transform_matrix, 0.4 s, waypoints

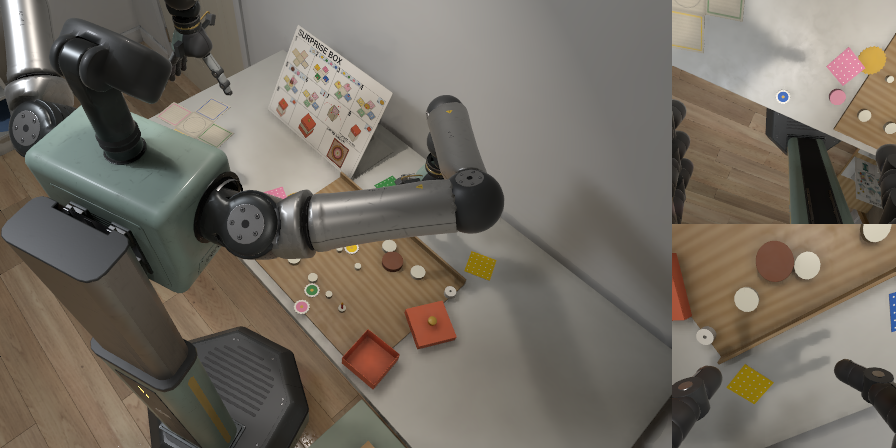R 476 -430 218, -1 0 -100, 71 71 0, 79, tips 0 -54 145, 23 102 129, 0 43 144, -23 102 129. L 449 183 397, 0 0 -100, 0 -100 0, 126, tips 0 76 145, 23 -74 147, 0 -74 147, -23 -74 147. Base. Camera -320 -580 1252, 51 26 -82, 46 -89 1
right matrix: -0.705 0.709 -0.009 0.476 0.709 0.705 0.005 -0.430 0.010 -0.003 -1.000 0.218; gripper: 0.079; thumb: 0.000 -0.054 0.145; index: 0.023 0.102 0.129; middle: 0.000 0.043 0.144; ring: -0.023 0.102 0.129
left matrix: 1.000 0.000 -0.002 0.449 0.000 -1.000 0.000 0.183 -0.002 0.000 -1.000 0.397; gripper: 0.126; thumb: 0.000 0.076 0.145; index: 0.023 -0.074 0.147; middle: 0.000 -0.074 0.147; ring: -0.023 -0.074 0.147
base: 0.000 0.000 0.000

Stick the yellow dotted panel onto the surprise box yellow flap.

right matrix: -0.315 0.949 -0.004 0.504 0.949 0.315 0.008 -0.523 0.009 -0.001 -1.000 0.134; gripper: 0.065; thumb: 0.000 -0.044 0.142; middle: 0.000 0.038 0.141
left matrix: 1.000 0.000 -0.002 0.449 0.000 -1.000 0.000 0.183 -0.002 0.000 -1.000 0.396
